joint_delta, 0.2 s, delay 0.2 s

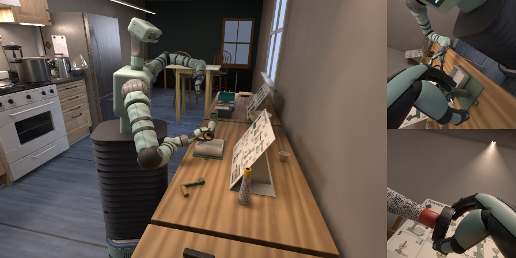R joints 18 56 -69 129 -53 -88 152, 390 -165 140, 88 29 -37, 44 -23 87, 51, tips 13 9 104, 19 75 105, 5 70 105. L joints 93 92 -84 114 -61 73 71, 404 238 272, 22 -9 -97, 39 92 0, 45, tips 13 -10 104, 20 -68 106, 6 -68 105. Torso joints 266. Base. Camera 186 -1186 598, 11 92 -37, 99 -12 2

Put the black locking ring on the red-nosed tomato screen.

R533408494479547469420486t501510499i499491500m501498500 L500500500500500500500501t500501500i500500500 B500500500
